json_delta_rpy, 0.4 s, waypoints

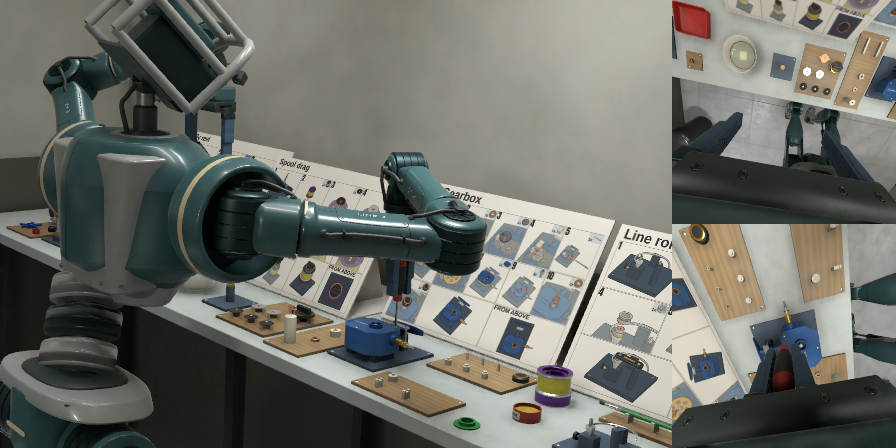R 453 -146 935, 1 0 -100, -100 1 -1, 20. L 330 276 1131, 0 0 -100, 0 -100 0, 110. Base. Camera -811 -1435 1416, 64 74 -20, 76 -64 5

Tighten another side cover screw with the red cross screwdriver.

{"right": {"position": {"x": -0.8, "y": 0.3, "z": -4.0}, "rotation": {"roll": 0.0, "pitch": 0.3, "yaw": -53.6}, "grip": 0.00}, "left": {"position": {"x": 0.4, "y": -0.1, "z": 0.0}}}
